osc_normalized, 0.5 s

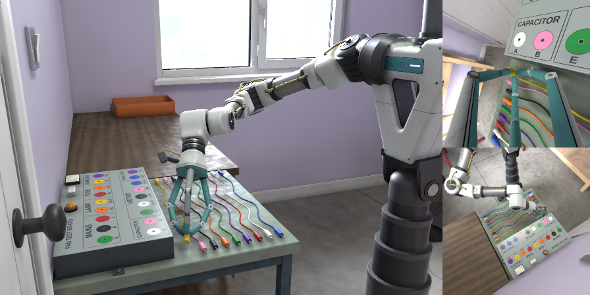R 587 -55 35, 27 67 -69, -20 -66 -72, 9, tips 0 -20 199, 7 0 196, -6 -1 196. Base. Camera 767 720 474, -31 -91 -29, -95 32 -1

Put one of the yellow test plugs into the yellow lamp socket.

[0.073, -0.273, 0.242, -0.474, -0.111, 0.233, 0.85, 0.000, 0.000, 0.000, 0.000, 0.000, 0.000, 0.000, 0.000, 0.000, 0.000, 0.000, 0.000]
